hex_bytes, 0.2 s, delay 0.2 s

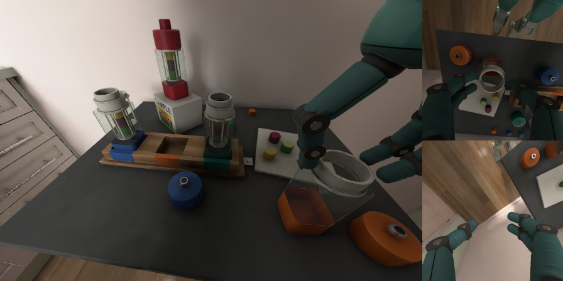R 455 14 76, -2 100 3, -76 -4 65, 51, tips 0 -35 145, 12 34 147, -12 34 146. L 140 107 98, 0 100 -1, -100 0 7, 55, tips 0 37 145, 12 -35 147, -12 -35 147. Base. Head 20 40. Camera 244, 0 64 77, 100 0 0

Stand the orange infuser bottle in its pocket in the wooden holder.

8008008008008008009718008008008008008008008008007FF801805800800800A068007BE7FC8008387FF8008387FF800800800800800
